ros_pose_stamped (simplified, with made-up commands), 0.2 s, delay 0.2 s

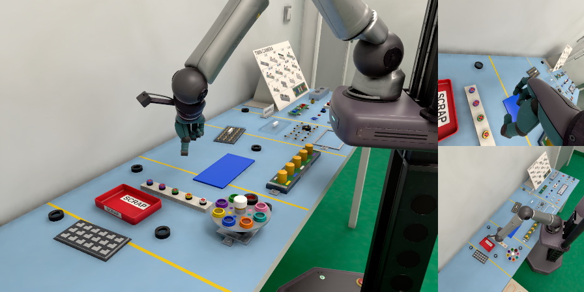R 534 139 128, 3 -1 -100, 29 -96 2, 29, tips 16 17 107, 16 77 108, 6 43 74, -10 40 66, -21 39 60. Base. Camera 278 955 517, 18 -90 -41, -98 -19 0
pose: {position: {x: 0.5336, y: 0.1392, z: 0.1276}, orientation: {x: 0.989, y: 0.145, z: 0.014, w: 0.009}}
gripper: {position: 0.0288}
thumb: {thumb_x: 0.0159, thumb_y: 0.0166, thumb_z: 0.1070}
index: {index_x: 0.0163, index_y: 0.0774, index_z: 0.1076}
middle: {middle_x: 0.0060, middle_y: 0.0434, middle_z: 0.0740}
ring: {ring_x: -0.0100, ring_y: 0.0404, ring_z: 0.0659}
little: {little_x: -0.0213, little_y: 0.0386, little_z: 0.0596}
base: {forward: 0.0000, left: 0.0000, turn_left: 0.000}

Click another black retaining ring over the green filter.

pose: {position: {x: 0.6661, y: 0.0721, z: 0.1238}, orientation: {x: 0.986, y: 0.167, z: 0.009, w: 0.017}}
gripper: {position: 0.0291}
thumb: {thumb_x: 0.0156, thumb_y: 0.0160, thumb_z: 0.1068}
index: {index_x: 0.0158, index_y: 0.0779, index_z: 0.1076}
middle: {middle_x: 0.0061, middle_y: 0.0435, middle_z: 0.0742}
ring: {ring_x: -0.0100, ring_y: 0.0404, ring_z: 0.0661}
little: {little_x: -0.0210, little_y: 0.0387, little_z: 0.0595}
base: {forward: -0.0002, left: 0.0000, turn_left: 0.000}
